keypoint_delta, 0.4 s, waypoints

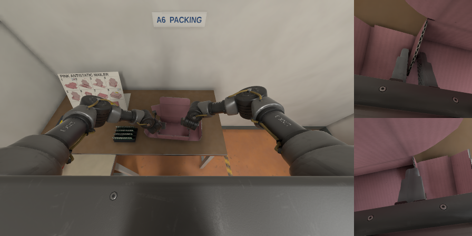R 84 738 434, 4 86 51, 100 -1 -8, 0. L -127 797 444, 3 86 51, 100 0 -7, 17. Base. Head 0 58. Camera 1619, 0 84 54, 100 0 0

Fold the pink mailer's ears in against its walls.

R501508504498501499498501500 L499512497484496508517496506 B500500500
